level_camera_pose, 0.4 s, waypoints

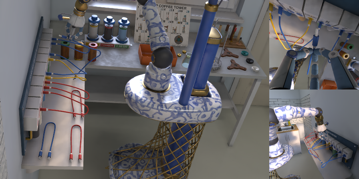R -203 949 1678, -22 98 -1, 10 3 99, 2, tips 0 -12 145, 7 4 143, -4 5 143. Base. Camera 1253, 9 59 80, 99 -14 0
R449737669478598499510503599002t500500500i500500500m500500500 B500500500

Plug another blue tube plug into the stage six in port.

R449759642477597498510504599001t500515491i484491488m514489488
